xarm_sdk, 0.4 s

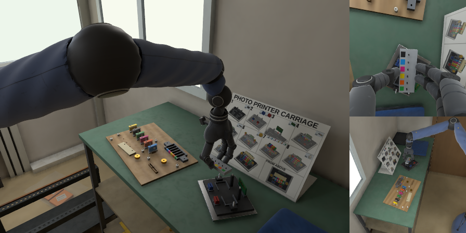R -66 -1051 136, 2 -6 -100, 17 -98 6, 34, tips 0 -29 176, 15 27 178, -15 28 178. Base. Camera -692 -567 736, 79 -39 -47, -45 -89 -1
arm.set_servo_cartesian([-65.6, -1051.1, 136.3, 176.4, -0.5, 9.9])
arm.set_gripper_position(189)
arm.move_thumb(0.0, -28.9, 175.9)
arm.move_index(15.2, 27.4, 177.9)
arm.move_middle(-15.2, 27.7, 177.7)
base.move(0.0, 0.0, 0.0)

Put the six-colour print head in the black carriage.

arm.set_servo_cartesian([-119.7, -1056.8, 84.4, 175.9, -0.5, -14.3])
arm.set_gripper_position(107)
arm.move_thumb(0.0, -7.8, 168.1)
arm.move_index(15.2, 9.5, 172.0)
arm.move_middle(-15.2, 11.7, 172.4)
